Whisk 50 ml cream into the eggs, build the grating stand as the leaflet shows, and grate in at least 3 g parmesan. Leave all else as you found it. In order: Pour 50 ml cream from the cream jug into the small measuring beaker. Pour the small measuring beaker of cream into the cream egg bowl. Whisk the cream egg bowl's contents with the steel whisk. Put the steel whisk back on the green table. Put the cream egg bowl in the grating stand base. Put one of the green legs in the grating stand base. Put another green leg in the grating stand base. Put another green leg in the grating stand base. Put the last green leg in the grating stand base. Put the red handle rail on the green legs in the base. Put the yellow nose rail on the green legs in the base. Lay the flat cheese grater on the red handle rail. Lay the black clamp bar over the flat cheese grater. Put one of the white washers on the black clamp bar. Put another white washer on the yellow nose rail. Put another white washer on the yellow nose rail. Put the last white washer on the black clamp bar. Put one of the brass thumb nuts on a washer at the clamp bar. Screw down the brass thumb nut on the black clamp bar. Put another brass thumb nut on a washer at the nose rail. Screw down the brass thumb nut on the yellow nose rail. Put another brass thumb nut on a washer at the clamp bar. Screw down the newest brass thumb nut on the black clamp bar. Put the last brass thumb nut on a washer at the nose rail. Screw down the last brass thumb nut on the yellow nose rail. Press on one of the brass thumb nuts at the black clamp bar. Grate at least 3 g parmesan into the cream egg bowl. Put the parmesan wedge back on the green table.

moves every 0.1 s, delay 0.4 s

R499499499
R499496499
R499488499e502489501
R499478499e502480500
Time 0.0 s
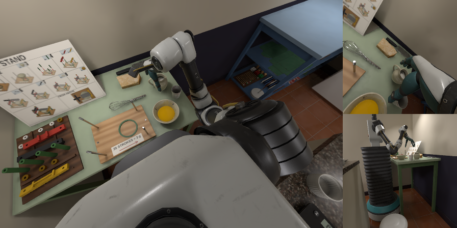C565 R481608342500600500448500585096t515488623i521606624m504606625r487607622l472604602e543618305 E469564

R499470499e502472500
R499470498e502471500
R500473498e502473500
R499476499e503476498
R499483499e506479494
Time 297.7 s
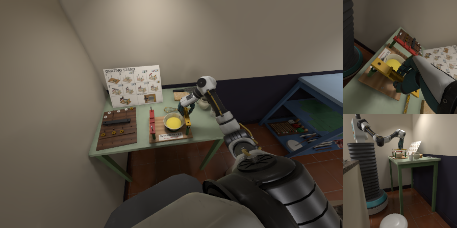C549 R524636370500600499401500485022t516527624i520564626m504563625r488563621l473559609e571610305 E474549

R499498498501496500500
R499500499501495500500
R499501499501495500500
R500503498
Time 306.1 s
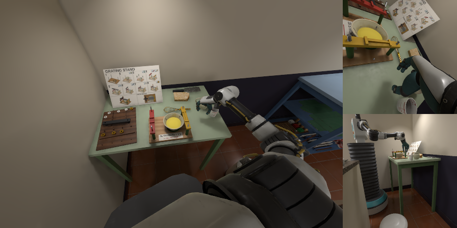C549 R555645383501600501421500561048t515515624i524579625m506579625r490540566l479539559e598596293 E474549

B501500501
B506497509
B516492523
R499500502 B527486540
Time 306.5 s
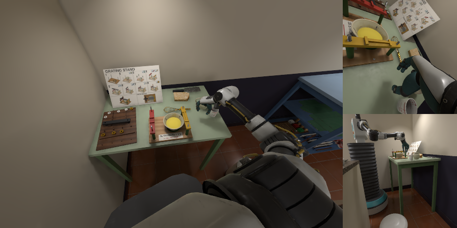C549 R555646383501600501421500561048t515515624i524579625m506579625r490540566l479539559e597597293 E474549

B537482553
B544480561
B547479565
B547479566
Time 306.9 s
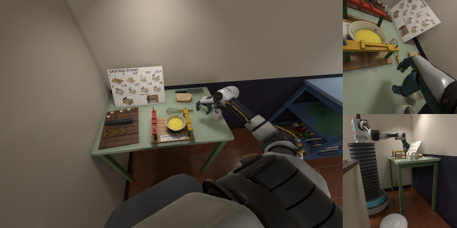C548 R555645385501600502421499561048t515515624i524579625m506579625r490540566l479539559e597597297 E474549

B542481560
B535484551
B526488539
B515493522
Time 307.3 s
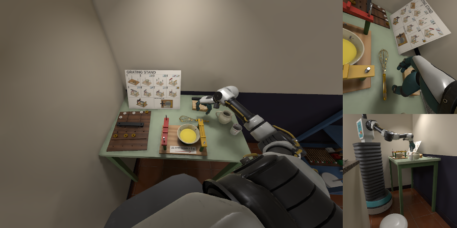C549 R554646384500600501421500561048t515515624i524579625m506579625r490540566l479539559e597598288 E474549

hold
hold
hold
hold
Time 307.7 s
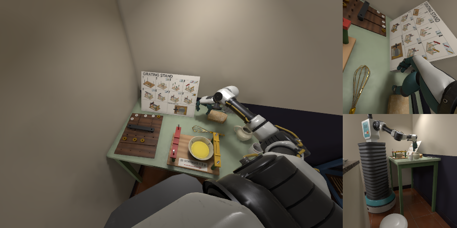C549 R554646382501600501421500561048t515515624i524579625m506579625r490540566l479539559e598596289 E474549

hold
hold
hold
hold
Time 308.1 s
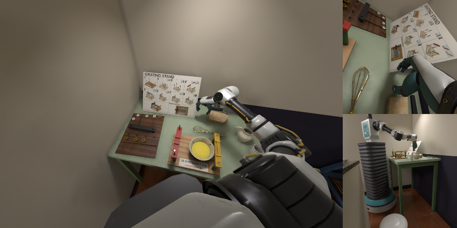C549 R555645383501600502421500561048t515515624i524579625m506579625r490540566l479539559e598596294 E474549

hold
hold
hold
R504499502500508500500
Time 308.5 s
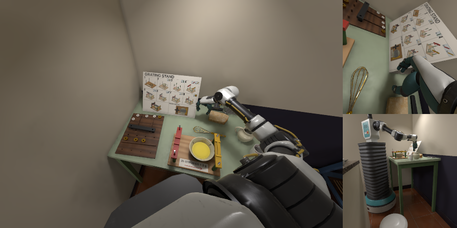C549 R555646383501600501421500561048t515515624i524579625m506579625r490540566l479539559e597597293 E474549

R510499505500516500500
R518500508500521500500
R523500511500522500500
R526501513500522500500
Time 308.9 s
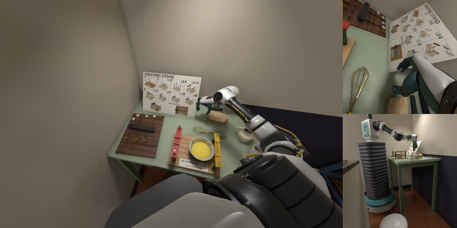C549 R555646384501600501422500563048t515515624i524579625m506579625r490540566l479539559e598597293 E474549

R528502515500522500500
R530502516500522500500
R533502518500522500500
R535503519500522500500
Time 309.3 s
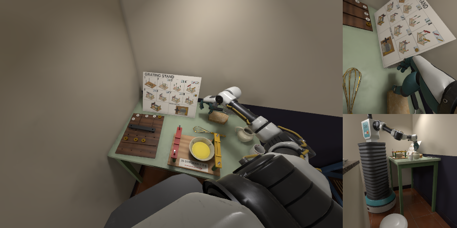C549 R563646388500600501442500582048t515515624i524579625m506579625r490540566l479539559e600595291 E474549

R536505520500521500500
R538506521500522500500
R539507522500522499500
R539510523500522499500
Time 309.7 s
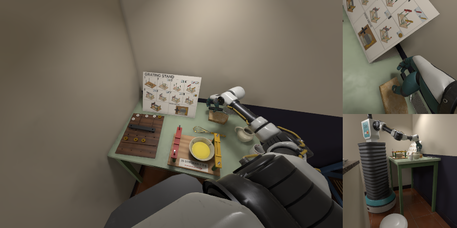C549 R574647394500600500464500593048t515515624i524579625m506579625r490540566l479539559e599596292 E474549

R537515522500522499500
R531523519500522499500
R523527514500520499500
R511521507501513499500
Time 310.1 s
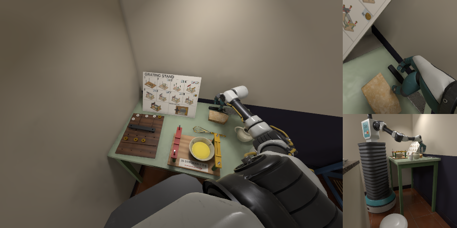C549 R590651403500600500495500600048t515515624i524579625m506579625r490540566l479539559e590600298 E474549

R504509502501506499500
hold
hold
hold
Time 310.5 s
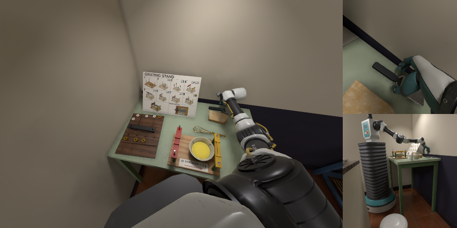C549 R600659409499600499519501598048t515515624i524579625m506579625r490540566l479539559e581603305 E474549

hold
hold
R499497498
hold
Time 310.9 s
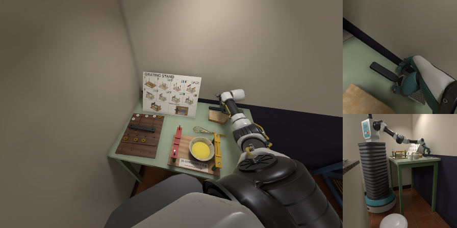C549 R600661409500600500522500598048t515515624i524579625m506579625r490540566l479539559e578603307 E474549

hold
R499497498
hold
hold
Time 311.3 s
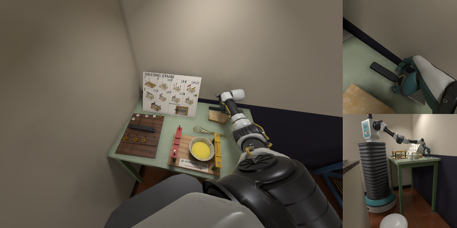C549 R600660409500600500521500598048t515515624i524579625m506579625r490540566l479539559e578603307 E474549

R498508499
R498518499
R497523499
R498518499
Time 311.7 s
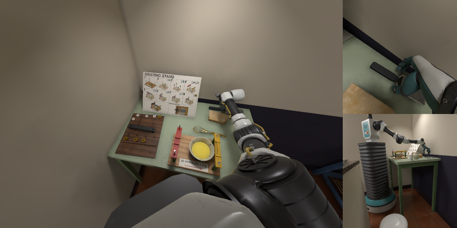C549 R600660409500600500521500598048t515515624i524579625m506579625r490540566l479539559e578603307 E474549

R498510498
hold
R500498498
hold
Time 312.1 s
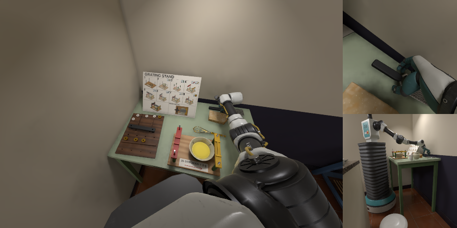C549 R600667409500600500521500598048t515515624i524579625m506579625r490540566l479539559e575604308 E474549

hold
hold
Rt500505500i500495500m500495500
hold
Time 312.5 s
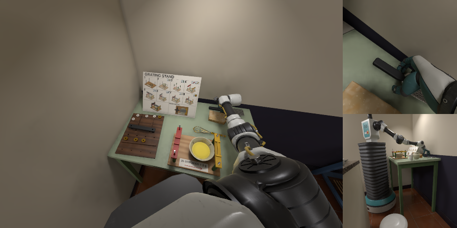C549 R600669409500600500521500598048t515515624i524579625m506579625r490540566l479539559e573604309 E474549

Ri500495500m500495500
Rt500504500i500495500m500495500
Rt500504500i500495500m500495500
Ri499495500m500495500
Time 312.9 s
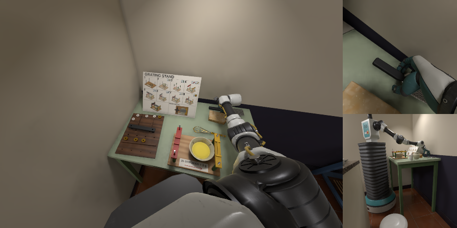C549 R600669410500600500521500598042t515518624i524575625m506575625r490540566l479539559e573604310 E474549

Rt500504500i499500500m500495500
Rt500504500m500495500
Rt500504500i500502500m500495500
Rt500504500m500497500
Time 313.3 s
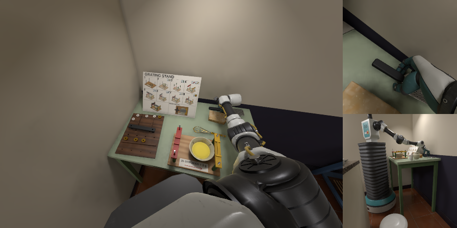C549 R600669410500600500521500598033t515522624i524571626m506570625r490540566l479539559e573604310 E474549

Rt500501500i500499500m500499500
Rt501514496i499492498m500493497r500500499l500500499
Rt503528490i499485496m499486494r500500497l500500497
Rt504537483i498481494m499481490
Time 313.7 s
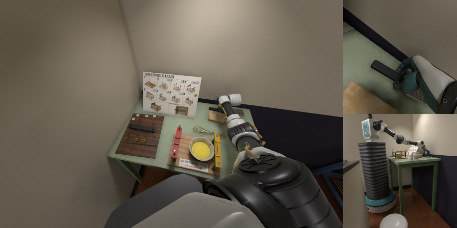C549 R600669410500600500521500598027t515526624i523571626m506565626r490540566l479539559e573604310 E474549

Rt504535484i498484495m499481490r500500497l501500497
Ri498483494m499479490r500500497l501501498
Rl501501498
Ri498483495r500500497l500500498
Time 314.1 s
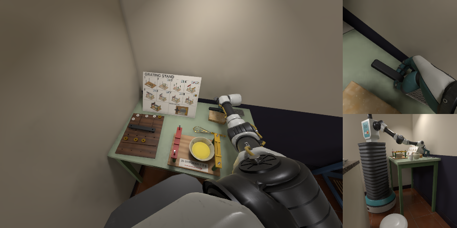C549 R600669409500600500521500598021t516529624i523567624m506565625r490540564l479539557e573604310 E474549

Rl500500498
Rr500501497l500500498
hold
Rt502535484l500501498
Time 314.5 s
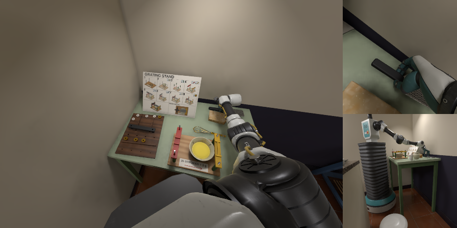C549 R600669409500600500521500598020t517530624i523566624m508564625r490540561l479540555e573604310 E474549

Rr499501498
hold
hold
R499488497r500502499l500501500
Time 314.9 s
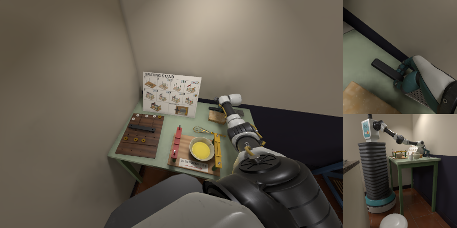C549 R600669410500600500521500598020t517530624i523566625m508564625r491541558l479540552e573604310 E474549

R498479497500499499500
R492469496499496498500
R483466493498492496500
R471466487497489495500
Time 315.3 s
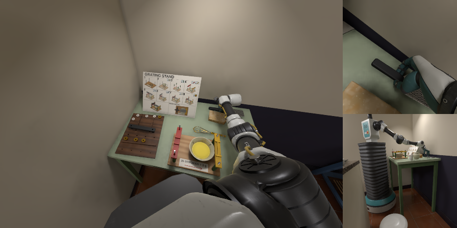C549 R600669409500600500521500598020t517530624i523566625m508564625r490542556l478541551e574604309 E474549

R462469480497488494500
R456473475498487494500
R455475473498487494500
R456477471498486495500
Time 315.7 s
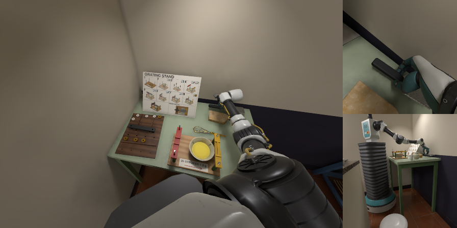C549 R595658407505600498513501599020t517530624i523566625m508564625r490543556l478542551e580605304 E474549

R461480472499486495500
R475487481499490497500
R488493491
hold
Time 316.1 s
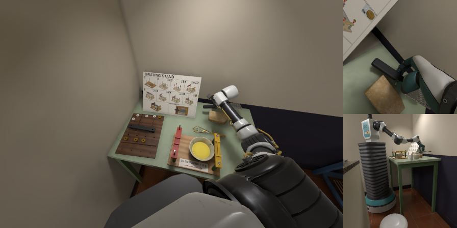C549 R581650399512599497499503600020t517530624i523566625m508564625r490543556l478542551e585606297 E474549

R499498500500500500500
hold
hold
B498502500
